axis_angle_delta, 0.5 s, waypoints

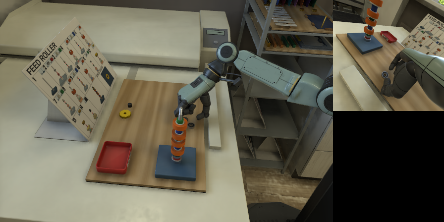R 506 -174 32, 0 14 -99, 97 25 3, 18, tips 22 30 128, 23 82 130, 8 52 89, -13 49 80. Base. Camera 660 532 663, -7 -77 -64, -100 6 3

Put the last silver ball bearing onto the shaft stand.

position: 0.4 0.9 -2.4; rotation: -0.15 -0.99 0.06 0.1; gripper: 1.8; thumb: 0.1 0.0 0.0; index: 0.0 0.0 0.0; middle: 0.0 0.0 0.0; ring: 0.0 0.0 0.0
base: 0.0 0.0 0.0
